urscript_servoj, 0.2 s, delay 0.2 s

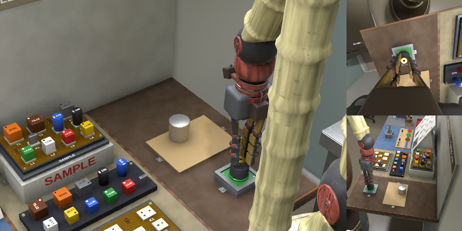R joints 3 1 38 115 1 25 167, 426 -22 922, 0 0 -100, -16 99 0, 18. Torso joints 254. Camera -397 452 1744, 74 -28 -61, -33 -94 3
servoj([0.0602, 0.0162, 0.6686, 2.0097, 0.0094, 0.4443, 2.9169])
rq_move(221)
set_torso([0.254])

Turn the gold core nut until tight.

servoj([0.0599, 0.0177, 0.6692, 2.0092, 0.0076, 0.4442, 2.9212])
rq_move(192)
